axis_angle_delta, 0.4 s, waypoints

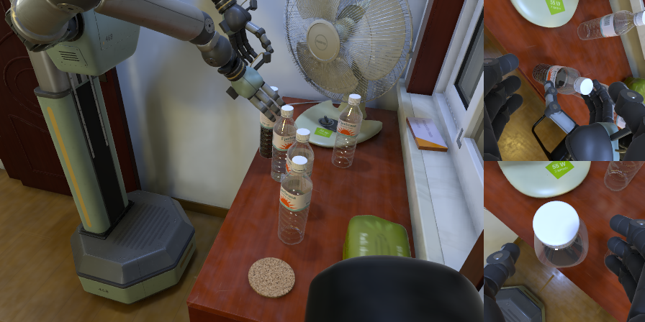R 625 -51 973, 49 44 -76, 68 -73 2, 90, tips 0 -56 145, 23 52 147, 0 52 147, -23 51 147. L 570 34 1089, 60 -1 -80, 66 -55 51, 90, tips 0 55 145, 23 -52 147, 0 -52 147, -23 -52 147. Camera 817 -966 1438, -23 78 -58, 96 29 0

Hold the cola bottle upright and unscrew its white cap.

right position: -1.9 -1.9 7.1; rotation: -0.92 0.39 -0.03 0.3; gripper: 8.8; thumb: 0.0 0.2 0.0; index: 0.0 0.1 0.0; middle: 0.0 0.1 0.0; ring: 0.0 0.1 0.0
left position: -0.8 -0.5 -3.2; rotation: -0.67 -0.18 0.72 37.1; gripper: 8.8; thumb: 0.0 -0.1 0.0; index: 0.0 0.1 0.0; middle: 0.0 0.1 0.0; ring: 0.0 0.1 0.0
